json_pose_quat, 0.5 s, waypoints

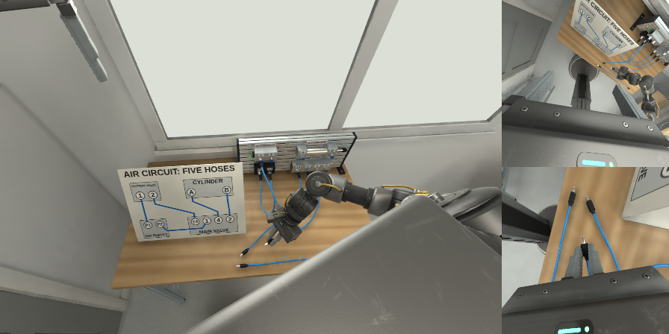R 321 -223 54, -4 49 -87, 100 7 0, 12. L 451 82 677, 0 0 -100, 0 -100 0, 110. Base. Head -27 51. Camera 118 -35 808, 56 -29 -78, -46 -89 0
{"right": {"position": [0.321, -0.223, 0.054], "rotation": [0.188, -0.658, -0.708, -0.172], "gripper": 0.012}, "left": {"position": [0.451, 0.082, 0.677], "rotation": [0.000, -1.000, 0.000, 0.000], "gripper": 0.110}, "base": [0.000, 0.000, 0.000], "head": [-0.472, 0.890]}

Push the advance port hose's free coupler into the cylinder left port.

{"right": {"position": [0.348, -0.291, 0.116], "rotation": [0.130, -0.832, -0.499, -0.204], "gripper": 0.000}, "left": {"position": [0.450, 0.081, 0.678]}, "head": [-0.471, 0.888]}
